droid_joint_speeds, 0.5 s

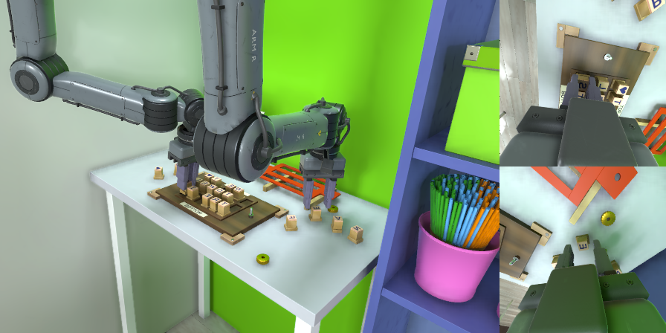R joints -3 0 -4 91 -11 -88 -30, 411 -204 49, 0 0 -100, 70 -71 0, 40. L joints -2 19 -60 102 39 -94 109, 262 95 51, 1 18 -98, 100 -5 0, 19. Torso joints 621. Base. Camera -340 -587 495, 72 57 -40, 63 -77 4

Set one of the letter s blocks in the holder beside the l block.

[0.02, 0.02, -0.02, -0.12, 0.01, 0.11, 0.01, 0.58, -0.03, -0.03, 0.03, -0.05, -0.01, 0.05, -0.02, 1.00, 0.000, 0.000, 0.000, 0.000]
